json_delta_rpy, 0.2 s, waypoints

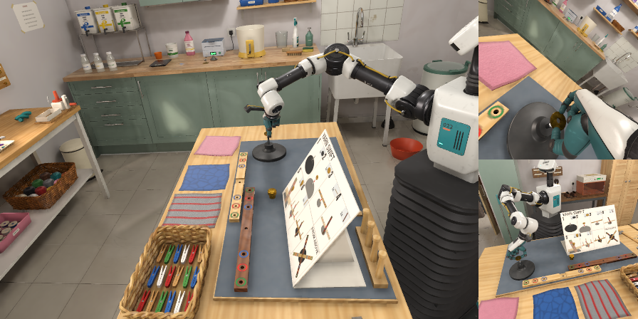R 371 -631 112, 3 -2 -100, -51 -86 1, 17, tips 16 25 107, 17 68 107, 6 45 63, -11 43 56, -22 42 51. Base. Camera 1073 458 770, -38 -77 -51, -86 49 -10

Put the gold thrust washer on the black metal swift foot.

{"arm": {"position": {"x": 0.8, "y": 0.8, "z": -3.1}, "rotation": {"roll": 0.2, "pitch": -0.4, "yaw": 0.0}, "grip": 0.02, "thumb": {"thumb_x": 1.2, "thumb_y": 15.8, "thumb_z": -6.9}, "index": {"index_x": 3.2, "index_y": -14.7, "index_z": -6.7}, "middle": {"middle_x": 0.0, "middle_y": 0.0, "middle_z": -0.1}, "ring": {"ring_x": 0.2, "ring_y": -0.5, "ring_z": 0.1}, "little": {"little_x": 0.8, "little_y": -0.9, "little_z": 0.8}}, "base": {"forward": -0.1, "left": 0.0, "turn_left": 0.0}}
